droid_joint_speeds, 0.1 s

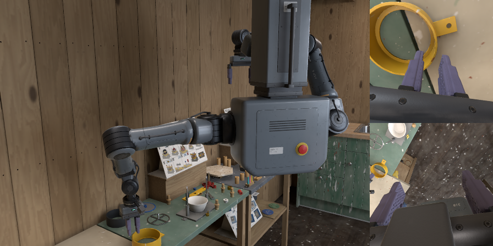R joints 157 0 -141 69 80 104 -63, 392 5 693, 0 0 -100, 0 -100 0, 94. L joints 85 111 -122 115 -56 -12 107, 177 551 82, 0 -1 -100, -30 95 -1, 27. Torso joints 756. Base. Camera -1065 506 774, 97 -15 -18, -16 -99 -2

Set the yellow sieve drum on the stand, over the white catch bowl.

[0.00, 0.00, 0.00, 0.00, 0.00, 0.00, 0.00, 0.00, -0.01, 0.02, -0.02, -0.01, 0.03, -0.01, -0.01, 0.72, 0.000, 0.000, 0.000, 0.00]
